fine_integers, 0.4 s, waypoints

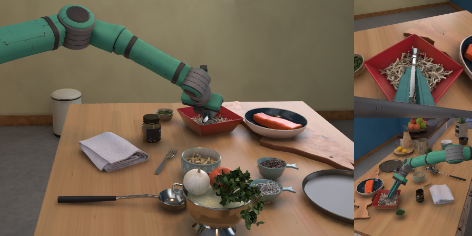R 876 -299 60, 71 26 -65, 28 -96 -8, 11. Camera -351 -1062 606, 75 55 -36, 60 -80 4
87613,-29868,5977,-26732,-3387,-12050,1095

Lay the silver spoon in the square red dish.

87501,-30202,4220,-26194,-4249,-13638,0
